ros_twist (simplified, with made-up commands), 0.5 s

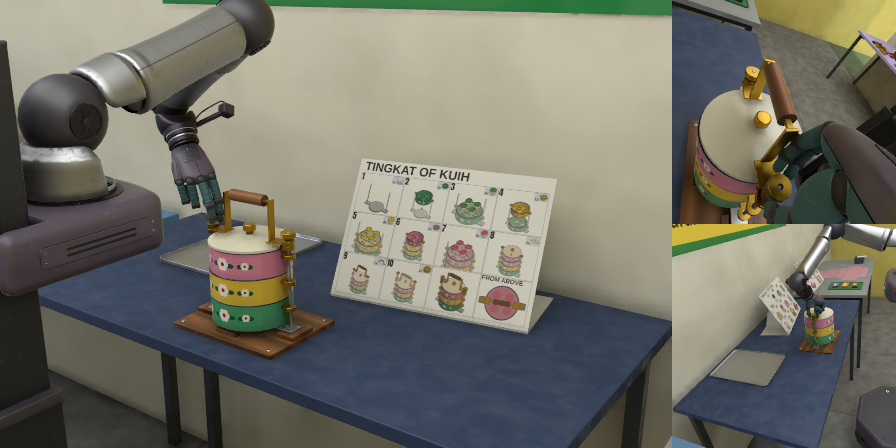R 469 154 212, 15 -10 -98, -55 -84 0, 29, tips 15 25 125, 23 69 126, 7 69 126, -10 40 66, -22 39 60. Base. Camera -583 -958 659, 75 58 -30, 61 -79 -1

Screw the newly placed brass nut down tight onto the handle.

twist: {linear: {x: -0.001, y: 0.000, z: -0.002}, angular: {x: 0.00, y: 0.00, z: -0.22}}
gripper: {position: 0.008}
thumb: {thumb_x: 0.001, thumb_y: 0.015, thumb_z: -0.002}
index: {index_x: 0.000, index_y: -0.012, index_z: 0.000}
middle: {middle_x: -0.002, middle_y: -0.014, middle_z: -0.002}
ring: {ring_x: 0.000, ring_y: 0.000, ring_z: 0.000}
little: {little_x: 0.000, little_y: 0.000, little_z: 0.000}
cmd_vel: {linear: {x: 0.000, y: 0.000}, angular: {z: 0.000}}
